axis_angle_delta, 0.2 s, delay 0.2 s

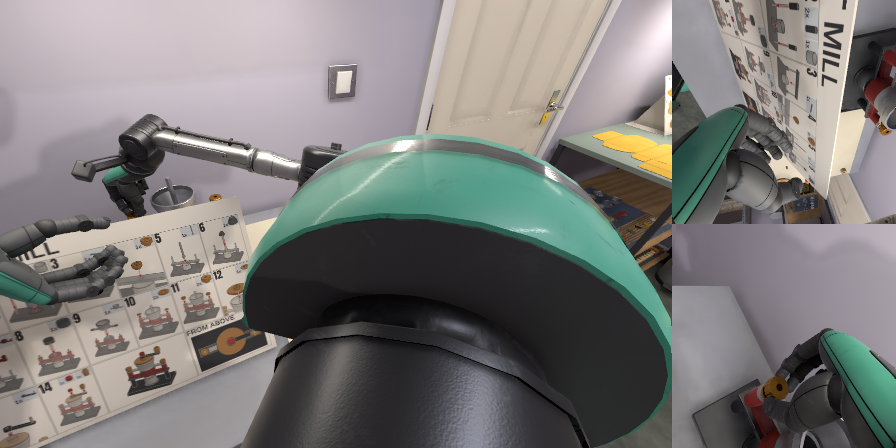R 599 -467 157, 3 0 -100, 98 -17 3, 19, tips 19 28 125, 19 65 126, 3 58 125, -10 42 62, -22 41 56. L 419 -287 283, -27 -95 -17, 1 -18 98, 30, tips 15 -24 124, 21 -69 126, 4 -69 125, -12 -70 122, -28 -72 109. Base. Head -73 38. Camera 44 -84 565, 20 -76 -62, -96 -29 4

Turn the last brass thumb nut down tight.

right position: 0.1 0.1 0.0; gripper: 2.8; thumb: -0.5 -0.4 0.0; index: 0.7 0.3 0.0; middle: 0.0 0.8 0.1; ring: 0.0 0.0 0.1; little: 0.0 0.0 0.0
left position: 0.0 0.0 0.0; gripper: 3.0; thumb: 0.0 0.0 0.0; index: 0.0 0.1 0.0; middle: 0.0 0.0 0.0; little: 0.0 0.0 0.0
base: 0.0 0.0 0.0
